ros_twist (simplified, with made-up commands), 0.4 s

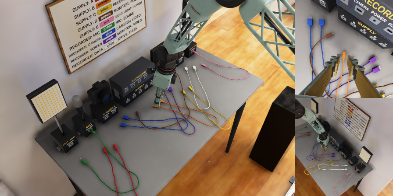R 893 6 63, 16 8 -98, 44 -90 0, 28. Base. Camera 211 726 1168, 49 -46 -74, -72 -69 -4

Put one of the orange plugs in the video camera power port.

twist: {linear: {x: 0.012, y: 0.003, z: -0.074}, angular: {x: 0.00, y: 0.01, z: 0.08}}
gripper: {position: 0.028}
cmd_vel: {linear: {x: 0.000, y: 0.000}, angular: {z: 0.000}}
